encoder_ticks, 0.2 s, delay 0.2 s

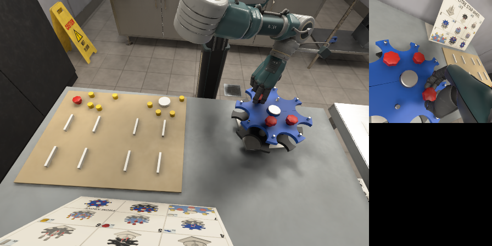R joints 87 17 -106 119 64 -105 153, 412 9 154, -4 8 -100, 66 -75 -8, 24, tips 8 27 123, 25 62 124, 6 69 125, -10 43 56, -22 42 51. Torso joints 816. Base. Camera 808 -358 611, -58 13 -81, 18 98 4
3039,2238,844,3399,2771,852,3785,24,8,27,123,25,62,124,6,69,125,-10,43,56,-22,42,51,816,0,0,2048

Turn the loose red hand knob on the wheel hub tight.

3053,2216,836,3368,2846,839,3887,9,24,71,101,20,43,117,5,45,114,-10,42,56,-21,42,51,817,0,0,2048
